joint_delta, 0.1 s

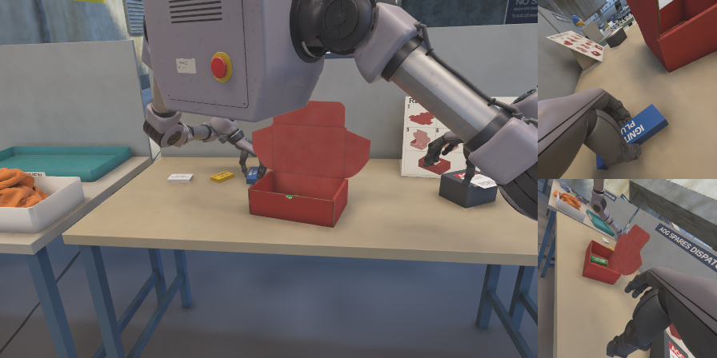R joints -4 53 98 -78 74 104, 385 -302 188, 6 23 -97, 25 94 24, 83, tips 15 -2 125, 25 96 125, 5 96 125, -15 96 122, -38 93 107. L joints 11 36 62 -106 74 96, 459 382 17, -4 -2 -100, -51 86 0, 31, tips 16 -21 124, 22 -68 125, 5 -68 125, -13 -67 122, -32 -65 110. Torso joints 504. Base. Camera -539 -512 520, 72 59 -37, 62 -78 -4

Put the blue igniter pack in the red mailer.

R500499500499500500500t500500500i500500500m500500500r500500500l500501499 L489521542513513530485t500488497i500506498m500503499r500501500l500502500
